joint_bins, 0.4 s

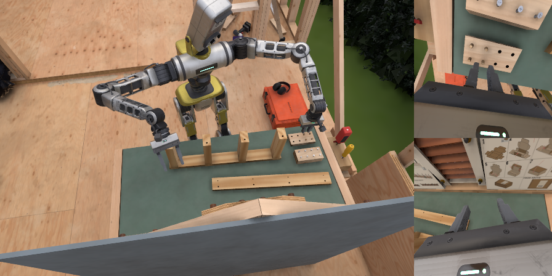R joints 137 70 -123 113 71 -57 49, 534 -330 341, 78 0 -62, 0 -100 0, 62. L joints 101 54 -123 73 104 -70 -2, 504 407 83, 0 0 -100, -28 -96 0, 20. Torso joints 468. Base. Camera 1036 -355 1317, -49 17 -85, 39 92 -4

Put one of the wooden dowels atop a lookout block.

127 128 127 129 126 129 129 143 116 124 127 121 129 139 126 46 130 128 128 128
